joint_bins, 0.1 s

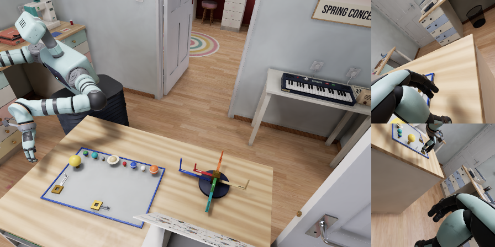R joints 97 40 -41 91 118 -100 32, 549 5 165, -1 1 -100, 36 93 0, 43, tips 12 11 104, 20 67 105, 5 67 105. L joints 71 100 -46 112 107 -118 136, 508 462 92, 0 -1 -100, -44 -90 1, 43, tips 13 -11 104, 21 -67 105, 6 -67 105. Torso joints 134. Base. Camera 613 1329 888, -60 -44 -67, -63 77 7

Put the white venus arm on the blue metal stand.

128 128 128 128 128 128 128 137 128 128 128 128 128 128 128 128 128 132 122 121 111 134 114 149 138 128 128 128 128 128 128 128 128 128 128 128 128 128
